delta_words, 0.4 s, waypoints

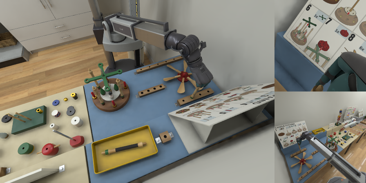R 308 565 396, 17 98 12, 57 0 -82, 0, tips 15 31 122, 16 61 122, 7 32 80, -8 30 72, -16 31 63. Base. Camera 1549, -4 85 53, 100 5 0

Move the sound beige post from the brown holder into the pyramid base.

R up 13 close 1t501511497i501491498m500499494r500498494l500500495 B500500500
